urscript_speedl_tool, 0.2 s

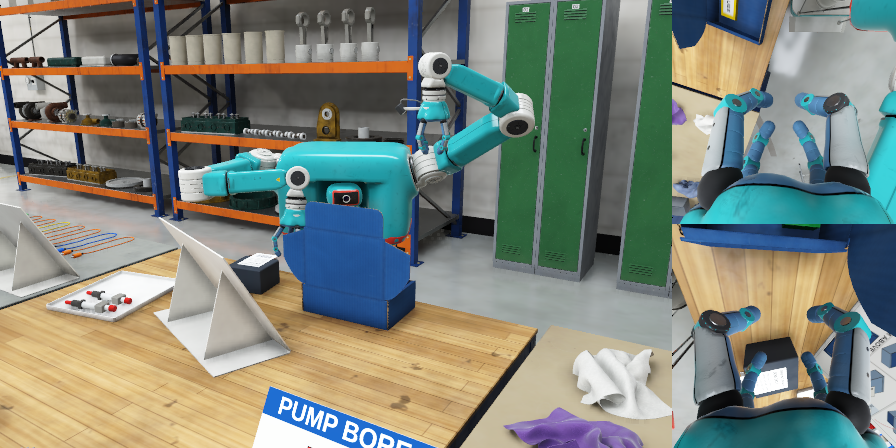R -133 524 1604, -9 98 -18, -95 -14 -27, 68, tips 0 -41 122, 40 0 123, 0 40 123, -40 0 123. L 254 230 1572, 0 100 1, -56 -1 83, 36, tips 0 25 123, 25 0 123, 0 -24 123, -24 0 123. Base. Camera 1454, -1 26 96, 100 2 0

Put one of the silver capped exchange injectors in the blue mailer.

speedl(in_tool([-0.129, 0.239, 0.026, 0.07, -0.07, -0.05]), a=5) # right
rq_move(141) # right
set_thumb([0.000, 0.029, 0.002]) # right
set_index([-0.040, 0.000, -0.006]) # right
set_middle([0.000, -0.040, -0.006]) # right
set_ring([0.040, 0.000, -0.006]) # right
speedl(in_tool([0.000, 0.000, 0.000, 0.00, 0.00, 0.00]), a=5) # left
rq_move(182) # left
set_thumb([0.000, 0.000, 0.000]) # left
set_index([0.000, 0.000, 0.000]) # left
set_middle([0.000, 0.000, 0.000]) # left
set_ring([0.000, 0.000, 0.000]) # left
set_base([0.000, 0.000, 0.00])
